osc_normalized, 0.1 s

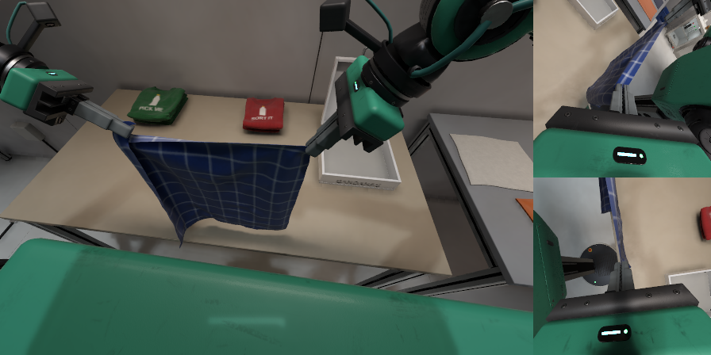R 362 -33 1230, 0 46 -89, 100 1 1, 2. L 361 292 1227, 1 -76 -65, -79 -40 46, 2. Base. Head 8 55. Camera 125 11 1473, 57 8 -82, 14 -99 0

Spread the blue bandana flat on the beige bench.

[0.000, 0.000, 0.000, 0.000, 0.000, 0.000, 1.00, 0.000, 0.000, 0.000, 0.000, 0.000, 0.000, 0.91, 0.000, 0.000, 0.000, 0.000, 0.000]
